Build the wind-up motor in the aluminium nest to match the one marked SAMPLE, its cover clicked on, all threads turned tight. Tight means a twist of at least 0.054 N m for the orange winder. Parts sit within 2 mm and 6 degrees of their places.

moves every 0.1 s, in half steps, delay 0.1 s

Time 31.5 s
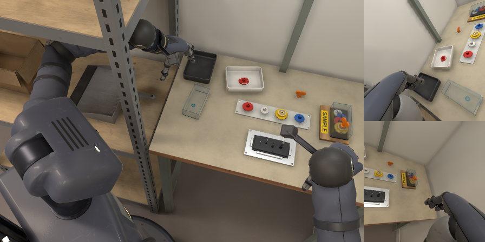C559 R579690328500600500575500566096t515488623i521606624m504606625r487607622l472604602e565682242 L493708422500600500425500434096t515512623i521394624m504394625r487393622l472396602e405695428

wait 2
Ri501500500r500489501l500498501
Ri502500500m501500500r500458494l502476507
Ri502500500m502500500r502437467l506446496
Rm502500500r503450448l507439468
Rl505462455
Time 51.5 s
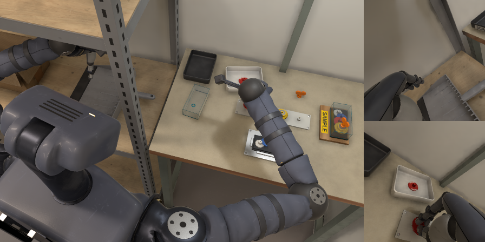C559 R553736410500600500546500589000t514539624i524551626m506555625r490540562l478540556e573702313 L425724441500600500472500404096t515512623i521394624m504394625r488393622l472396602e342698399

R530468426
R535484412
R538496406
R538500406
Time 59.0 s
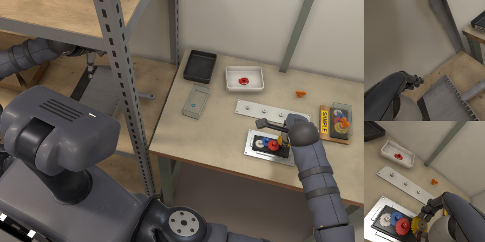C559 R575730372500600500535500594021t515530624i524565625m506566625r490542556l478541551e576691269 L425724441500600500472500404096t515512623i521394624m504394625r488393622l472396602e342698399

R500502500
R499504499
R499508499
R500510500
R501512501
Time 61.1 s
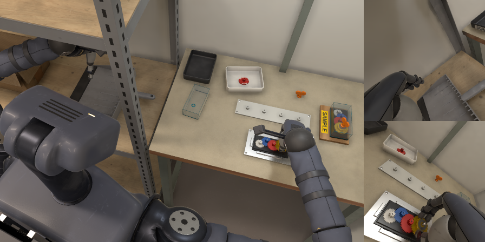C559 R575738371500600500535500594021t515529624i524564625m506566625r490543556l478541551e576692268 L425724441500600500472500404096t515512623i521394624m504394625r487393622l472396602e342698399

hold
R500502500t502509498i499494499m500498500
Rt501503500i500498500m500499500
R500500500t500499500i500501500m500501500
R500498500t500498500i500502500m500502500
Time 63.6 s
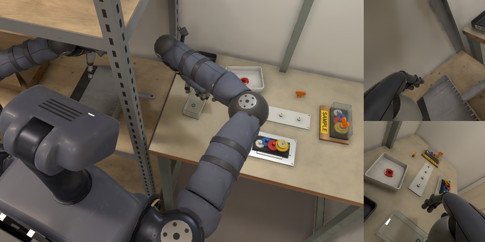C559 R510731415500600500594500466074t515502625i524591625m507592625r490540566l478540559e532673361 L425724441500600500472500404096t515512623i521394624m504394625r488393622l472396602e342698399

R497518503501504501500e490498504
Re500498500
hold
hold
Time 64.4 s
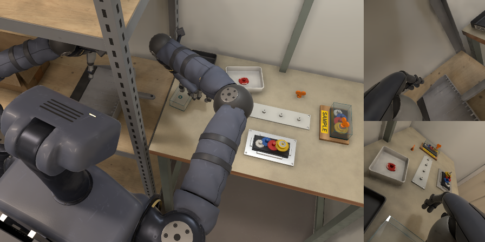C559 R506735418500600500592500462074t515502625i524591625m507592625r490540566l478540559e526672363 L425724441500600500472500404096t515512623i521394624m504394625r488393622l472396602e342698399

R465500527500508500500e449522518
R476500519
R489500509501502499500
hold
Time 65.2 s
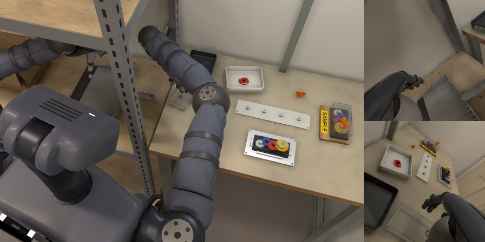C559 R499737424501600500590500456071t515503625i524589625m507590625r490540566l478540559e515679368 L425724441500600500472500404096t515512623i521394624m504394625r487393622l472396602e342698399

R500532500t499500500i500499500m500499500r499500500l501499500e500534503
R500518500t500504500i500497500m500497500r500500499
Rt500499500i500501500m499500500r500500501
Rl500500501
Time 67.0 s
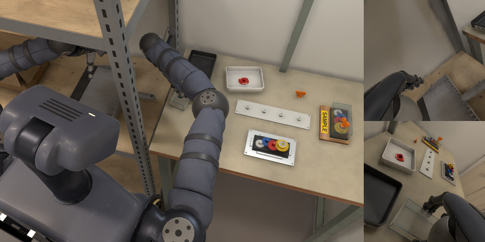C559 R499742425501600500590499456051t515512624i523578625m506578625r490540563l479539557e515684368 L425724441500600500472500404096t515512623i521394624m504394625r487393622l472396602e342698399

R510430493501492501500r500500497l500500498e518434490
R522414483500482500500r500500497l500500498e539426480
R548430465500466500500e574428463
R570462451499452501500t502523496r500501497l500501498e602434443
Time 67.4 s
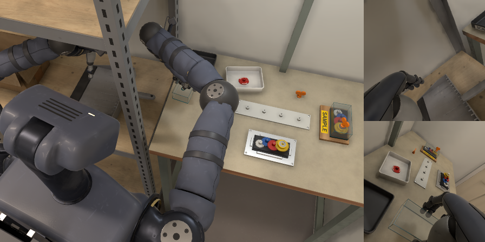C559 R504726421501600501595500469051t515512624i524577625m506578625r490540559l479539554e524668363 L425724441500600500472500404096t515512623i521394624m504394625r487393622l472396602e342698399

R585484441499442501500
R588494435500436500500
R588498432500434500500r499501499l500501499
R588500432497436500500
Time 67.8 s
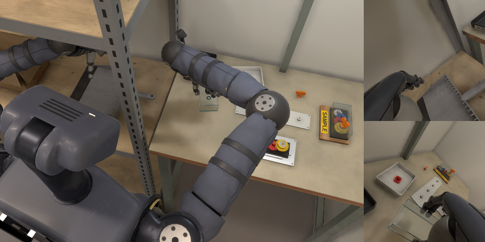C559 R520724409500600501600500509050t515512624i524577625m506578625r490541557l479540552e544661350 L425724441500600500472500404096t515512623i521394624m504394625r488393622l472396602e342698399

R589500433497436500500e601496372
R589500433500436500500r500501499l500501499e592506356
R588498432500434500500e581522344
R588498432500434500500e565536335
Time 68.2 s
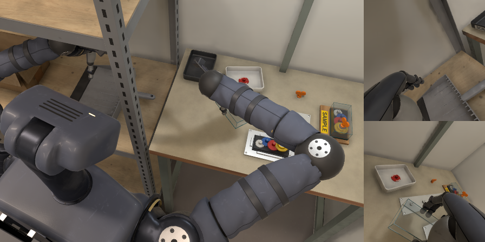C559 R542724393500600500580500560050t515512624i524577625m506578625r490542556l478542551e571663314 L425724441500600500472500404096t515512623i521394624m504394625r488393622l472396602e342698399

R589500433500436500500e545546335
R588500435500436500500e526552341
R584504439500440500500
R573510448501448499500
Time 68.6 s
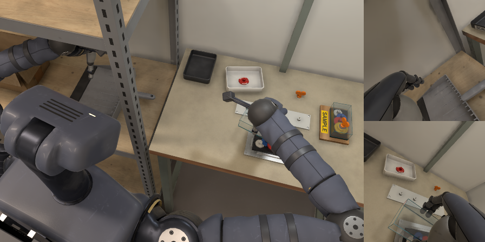C559 R560724379500600500544500590050t515512624i524577625m506578625r490542556l478542551e577673280 L425724441500600500472500404096t515512623i521394624m504394625r487393622l472396602e342698399

R549524464500464500500
R527534481500480500500
R511538494499490499500
R504532499
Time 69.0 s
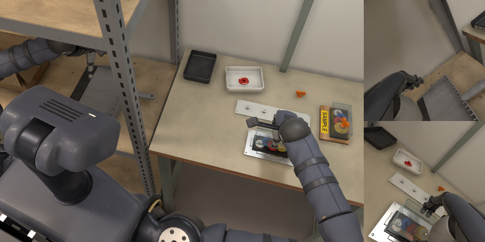C559 R568731373500600500526500596050t515512624i524577625m506578625r490542556l478542551e576679271 L425724441500600500472500404096t515512623i521394624m504394625r487393622l472396602e342698399

R501518499
R499506499
hold
hold
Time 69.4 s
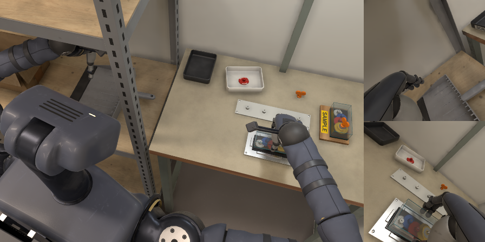C559 R568733373500600500526500596050t515512624i524577625m506578625r490542556l478542551e576679271 L425724441500600500472500404096t515512623i521394624m504394625r487393622l472396602e342698399

Rt503527495i499485497m499486496r500501500
R500502503500502500500t504539490i498479496m499480494
R500506506500504500500t504541489
R500508506t504542488i498478495m500480493
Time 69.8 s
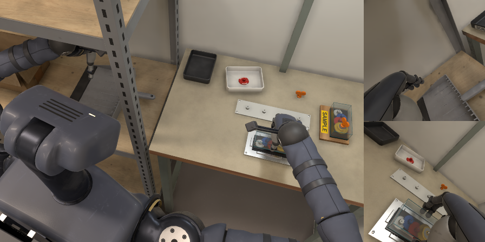C559 R568734374500600500528500596050t516512624i524577625m506577625r490543556l478542551e577679272 L425724441500600500472500404096t515512623i521394624m504394625r487393622l472396602e342698399

R500510503
R500510500
R499510499
R499510499
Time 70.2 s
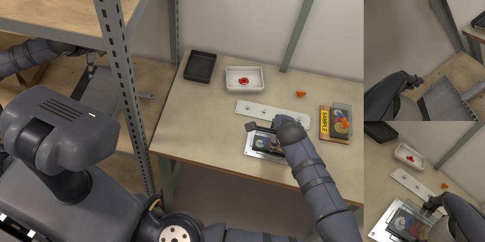C559 R568736374500600500528500596050t516512625i524577625m507577625r490543556l478542551e577679272 L425724441500600500472500404096t515512623i521394624m504394625r488393622l472396602e342698399

R500510500
R500510500
R500510500
R500510500
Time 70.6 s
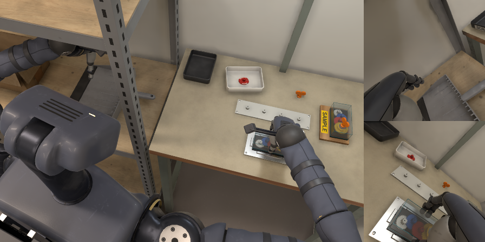C559 R568738374500600500528500596050t516512625i524577625m507577625r490543556l478542551e577680272 L425724441500600500472500404096t515512623i521394624m504394625r487393622l472396602e342698399

R500508500
R500506500
hold
hold
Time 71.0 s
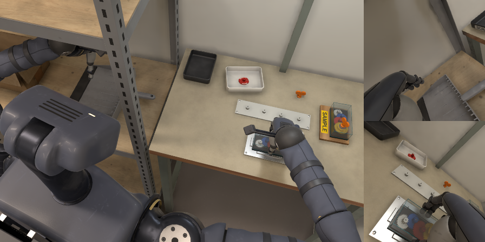C559 R568739374500600500528500596050t516512625i524576625m507577625r490543556l478542551e577680272 L425724441500600500472500404096t515512623i521394624m504394625r487393622l472396602e342698399

R500510500
R500518500
R499524499
R500530500
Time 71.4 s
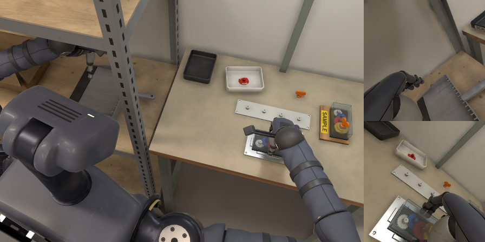C559 R568740374501600501528499596049t516512624i524576625m507576624r490543556l478542551e577680273 L425724441500600500472500404096t515512623i521394624m504394625r487393622l472396602e342698399

R501534499499500501500
hold
R500522497
R500512497
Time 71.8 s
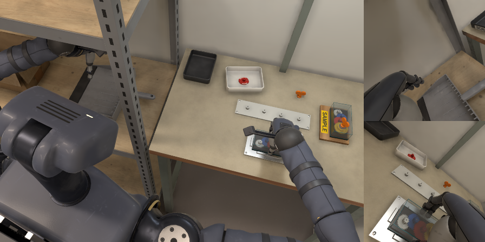C559 R568740374500600501528499596049t515511624i524575625m507576624r490543556l478542551e577681273 L425724441500600500472500404096t515512623i521394624m504394625r487393622l472396602e342698399

R500508497
R500504497
hold
R499504499t503542488m499481494
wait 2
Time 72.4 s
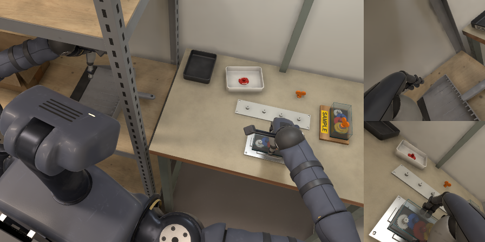C559 R568740374500600500528500596050t515511624i524576625m506576625r490543556l478542551e577681272 L425724441500600500473500404096t515512623i521394624m504394625r487393622l472396602e342698399

Rt501522497i499489499m500490498
R500502500t501500500i500499500m500499500
Rt500498500i500501500m500501500
R499500499t500497500i500502500m500502500
R499490499t500497500i500504500m500504500
R500476500t500494500i500508500m500508500r500499502l500499501
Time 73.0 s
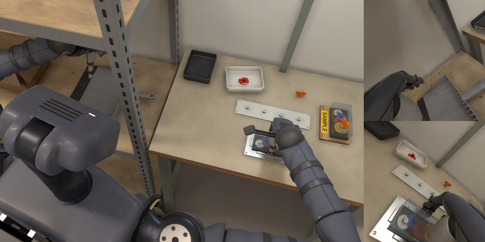C559 R568739374500600500528500596057t515508624i524579625m507579625r490543556l478542551e577681272 L425724441500600500472500404096t515512623i521394624m504394625r488393622l472396602e342698399

R500466500t500496500i500509500m500508500r500500504l501497503e499486496
R500462500t500499500i500506500r500499503l500499504
R500466500t500502500r500498506l500499503
R501478499l501499505
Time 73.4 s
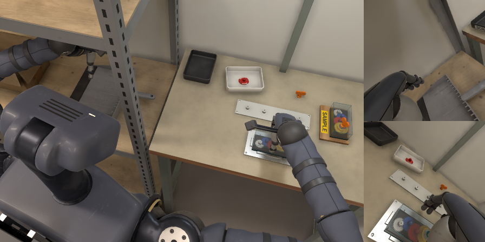C559 R568732374500600500528500596068t515505624i524587625m507587625r490541560l478540554e577678272 L425724441500600500472500404096t515512623i521394624m504394625r487393622l472396602e342698399

R501490499r500500503
R500496500r500500502l501500504
Rr500500502l500500502
hold
R501498501t500505500i499496500m500496500
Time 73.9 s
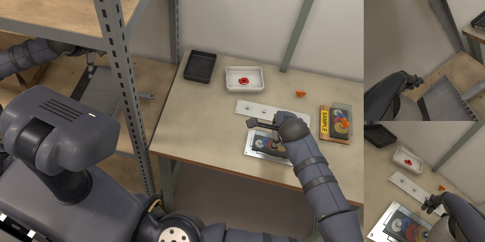C559 R568730374500600500528500596066t515506624i524587625m507587625r490540565l479539560e577678271 L425724441500600500472500404096t515512623i521394624m504394625r487393622l472396602e342698399

R504492507t500513500i499488500m500488500r500500501
R509486517i500488500m500488500
R523488539500498500500t500511500i500488500m500488500
R541494562t500510500i500488500m500488500
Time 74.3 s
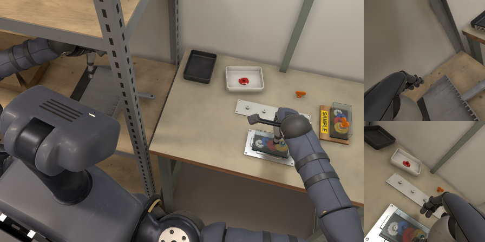C559 R570728378500600500527500596041t515518624i524574626m507574625r490540566l479539560e577677275 L425724441500600500472500404096t515512623i521394624m504394625r488393622l472396602e342698399

R548498577500496500500t500509500i500489500m500489500
R551500583t500509500i500494500m500495500e500478581
R552500584501496499500t500503500i500497500m500497500
R555498584t500504500
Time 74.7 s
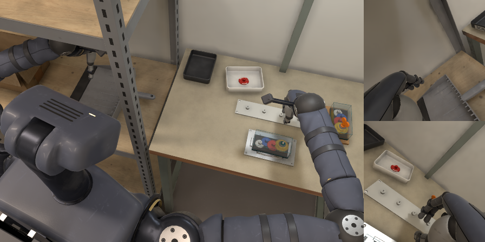C559 R581728396500600500525500597021t516528625i524564626m507565625r490540566l479539560e577672292 L425724441500600500473500404096t515512623i521394624m504394625r488393622l472396602e342698399

R555500584501498499500t500504499i500496499m500497499r500500499
R554500585501498499500t499502500i500499500m500499500r500499500
R552506584501496499500
R551512580e470516597
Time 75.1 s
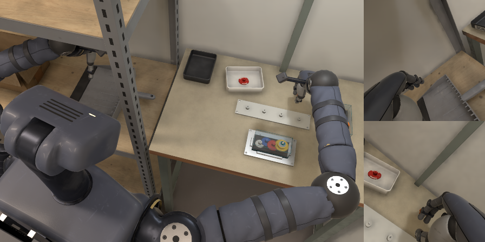C559 R592728412500600500523500597017t515531624i524562625m507563625r490540566l479539560e575673307 L425724441500600500472500404096t515512623i521394624m504394625r488393622l472396602e342698399

R543526564501498499500i500501500
R530536546501498499500r500501500
R516538524
R509528508
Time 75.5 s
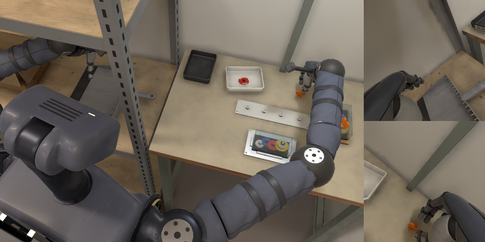C559 R600735425500600500521500598018t515530625i524563625m507563625r490540566l479539560e568680327 L425724441500600500472500404096t515512623i521394624m504394625r487393622l472396602e342698399

R504514501
hold
R500500500
hold
R499502499
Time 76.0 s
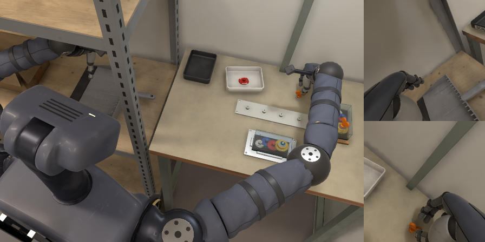C559 R600737425500600500521500598018t515530625i524563625m507563625r490540566l479539560e568681327 L425724441500600500472500404096t515512623i521394624m504394625r487393622l472396602e342698399

R499514499500502500500
R499526499
R500528500
R500524500
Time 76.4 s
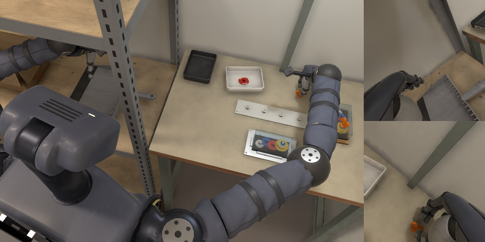C559 R600740425500600500522500598018t515530625i524563625m507563625r490540566l479539560e568683327 L425724441500600500472500404096t515512623i521394624m504394625r487393622l472396602e342698399

R500512500
R500504500
hold
hold
Rt500505500i500495500m500496500
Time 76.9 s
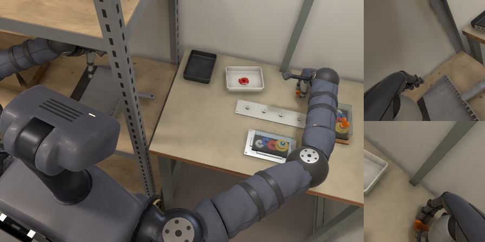C559 R600743425500600500522500598018t515530625i524563625m507563625r490540566l479539560e568684327 L425724441500600500472500404096t515512623i521394624m504394625r487393622l472396602e342698399

Rt500506500m500495500
Rt500506500i500494500m500495500
Rt500505500i500494500m500495500
Rt500505500i500494500m500495500
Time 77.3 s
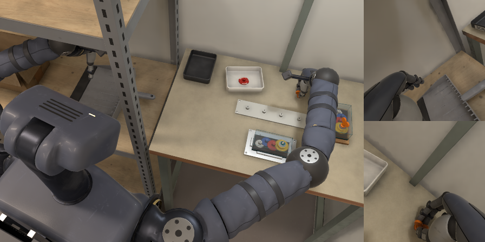C559 R600743425500600500522500598005t515537625i524557626m507557625r490540566l479539560e568684327 L425724441500600500472500404096t515512623i521394624m504394625r487393622l472396602e342698399

Rt500505500i500494500m500495500
Rt500502499i500498499m500499499
Rt501507497i499497498m499498498r500500499l500500499
Rt502513495i498495497m499496497r500500497l501500497
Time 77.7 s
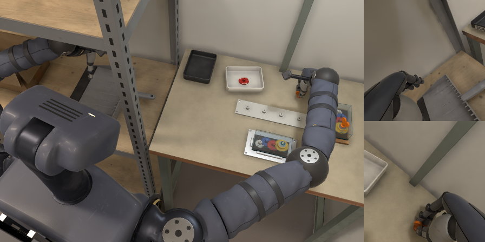C559 R600743425500600500522500598002t515538625i524554626m507555625r490540566l479539559e568684327 L425724441500600500472500404096t515512623i521394624m504394625r487393622l472396602e342698399

Rt502514495i498494498m499494497
R500496500r500500497l501501497
R500480500r500500497l501500497
R499458499i499493497l500500498
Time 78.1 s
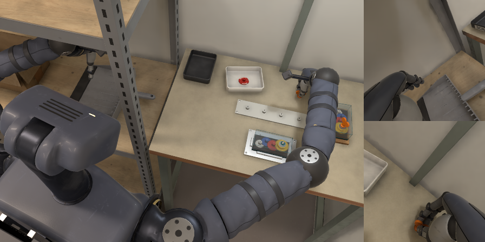C559 R600742425500600500522500598001t515539624i523554626m506555625r490540563l479539556e568684327 L425724441500600500472500404096t515512623i521394624m504394625r487393622l472396602e342698399

R494434489500492500500r500500497l500500498
R488422478500480500500e511464474
R479434455500460500500r500500497l500501498e519474454
R471456435499442501500e523492444
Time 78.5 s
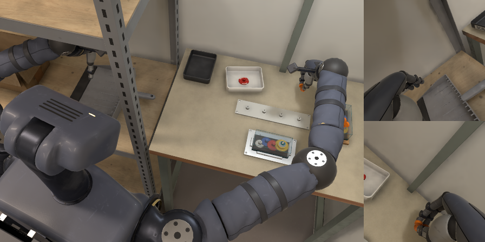C559 R598728422501600500511500599000t515539624i524554625m506555625r491540559l479539554e570679324 L425724441500600500472500404096t515512623i521394624m504394625r487393622l472396602e342698399

R466480423499430501500e523508444
R463494420500426500500r499501499l500501499e520514450
R462500419499426501500e515518456
R462500419499424501500e511514469
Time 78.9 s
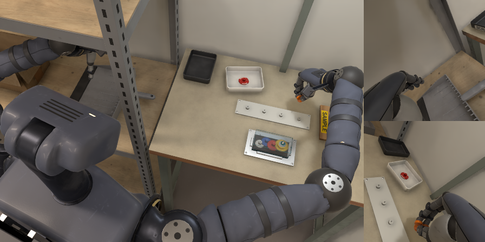C559 R590724403501600500455500589000t515539624i524554625m506555625r490541557l478541552e575680309 L425724441500600500472500404096t515512623i521394624m504394625r487393622l472396602e342698399

R463502417499424501500r500501499l500501499e508510472
R463502417499424501500e505506472
R460502417499424501500
R460502420499426501500r500502499
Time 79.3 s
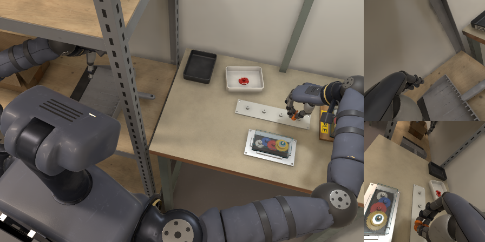C559 R581724385501600501414500551000t515539624i524554625m506555625r490542556l478542551e577681303 L425724441500600500472500404096t515512623i521394624m504394625r487393622l472396602e342698399

R466504428497434503500
R474508441496446501500
R481514459497462500500
R487516476499478501500
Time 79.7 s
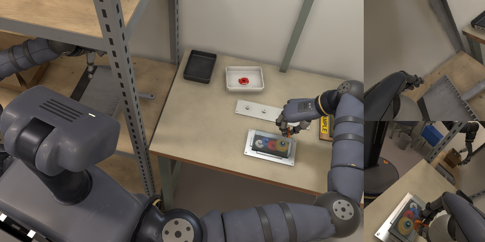C559 R575725373501600501401501513000t515539624i524554625m506555625r490543556l478542551e578683299 L425724441500600500472500404096t515512623i521394624m504394625r488393622l472396602e342698399

R494512489499490501500
hold
hold
hold
R499500501
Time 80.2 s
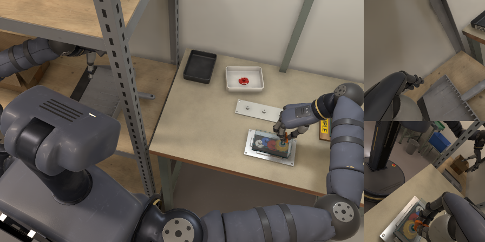C559 R575727371500600500400500509000t515539624i524554625m506555625r490543556l478542551e578683299 L425724441500600500472500404096t515512623i521394624m504394625r487393622l472396602e342698399

R497502500
R497504500
R497508500
R499510501
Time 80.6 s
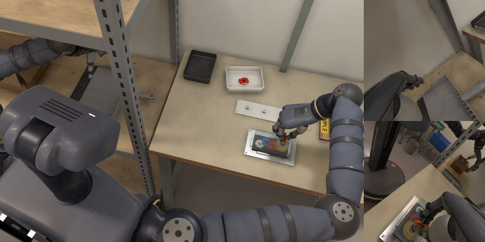C559 R574728371500600500400500509000t515539624i524554625m506555625r490543556l478542551e578684299 L425724441500600500472500404096t515512623i521394624m504394625r487393622l472396602e342698399

R500510500
R500510500e500498500
R500510500e500498500
R500506500e500500500
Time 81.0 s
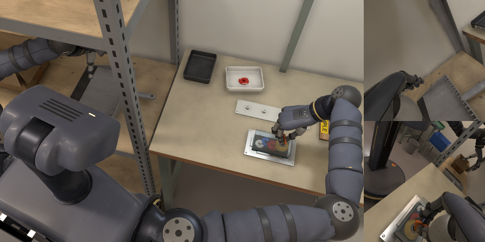C559 R574730372500600500400500509000t515539624i524554625m506555625r490543556l478542551e578684299 L425724441500600500472500404096t515512623i521394624m504394625r488393622l472396602e342698399

hold
hold
R499502499500526500500
R500502500500554500500
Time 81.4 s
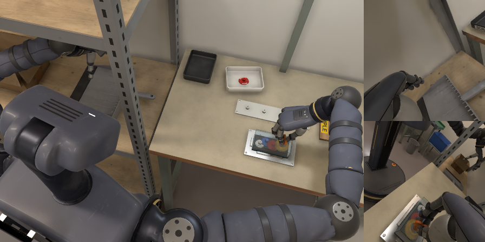C559 R574730372500600500401500516000t515538624i524553625m506555625r490543556l478542551e578684296 L425724441500600500472500404096t515512623i521394624m504394625r488393622l472396602e342698399

R500502500500580500500
R500502500500600500500e498496407
R500502500501606501500
R501502499501604501500
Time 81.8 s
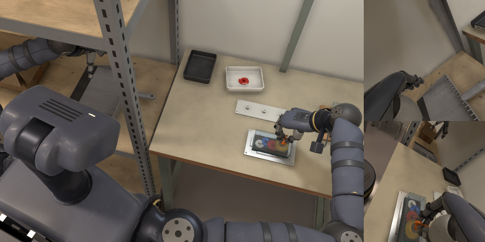C559 R574730372501600499426501568000t514539624i524553625m506555625r490543556l478542551e578684284 L425724441500600500472500404096t515512623i521394624m504394625r487393622l472396602e342698399

R501502499501598501500
R500502500500592500500
R500502500501586499500
R500502500501584499500
